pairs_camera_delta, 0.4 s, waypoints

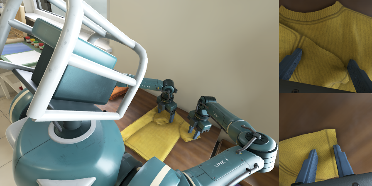R 279 216 815, -13 82 56, 37 56 -74, 31. L 150 131 904, 3 78 63, 59 49 -64, 86. Base. Camera 614, 12 -82 -56

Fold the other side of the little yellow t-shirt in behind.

R: position x=-1 y=+4 z=+3 rotation rx=+0.0 ry=+0.1 rz=-0.1 grip=+1 | L: position x=+0 y=+1 z=+0 rotation rx=-0.3 ry=+0.1 rz=-0.2 grip=-1
